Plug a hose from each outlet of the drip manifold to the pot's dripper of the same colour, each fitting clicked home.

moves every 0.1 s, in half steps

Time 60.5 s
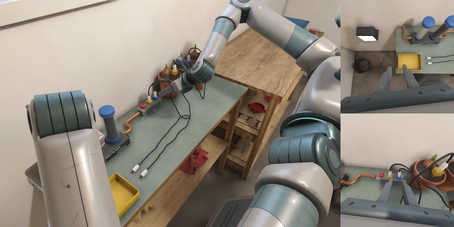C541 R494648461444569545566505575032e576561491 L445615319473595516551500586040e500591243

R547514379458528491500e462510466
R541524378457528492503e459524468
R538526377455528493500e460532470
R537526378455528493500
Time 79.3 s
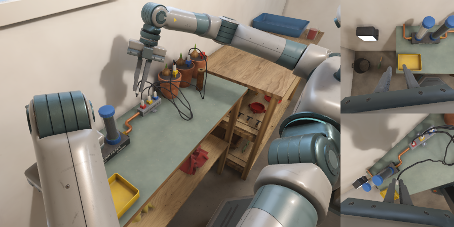C541 R470616424473593475594531513013e560580479 L445615319473595516551500586040e500591243

R520430629536464512500
R531438636536464512500
R542446639536464512500
R555456641536466512500
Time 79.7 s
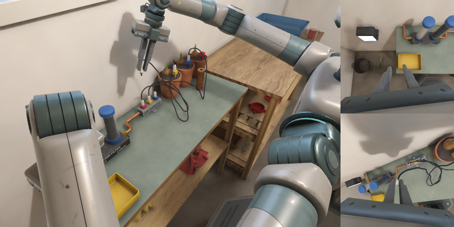C541 R473606445470595488587532537013e567571485 L445615319473595516551500586040e500591243

R566468640534468511500
R574478638533470509500
R582490633529472507500
R589500629526474506500
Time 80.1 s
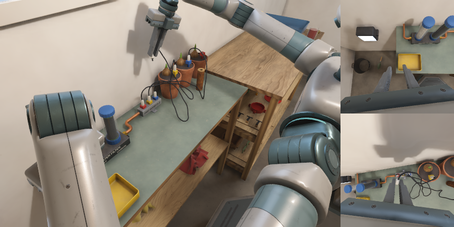C541 R484602467466594500577528557013e580569498 L445615319473595516551500586040e500591243

R596510625525476507500
R600518620522478506500
R603522616522480506500
R604524614519480505500
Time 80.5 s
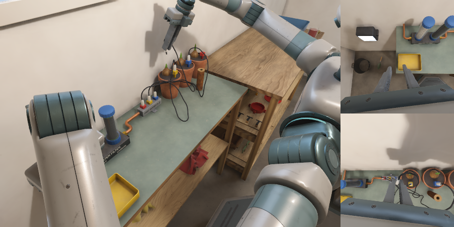C541 R499604486462592507568523570013e599573510 L445615319473595516551500586040e500591243

R603526612519480505500
R604526614519480505500
R604526614519482505500
R604524614519482505500
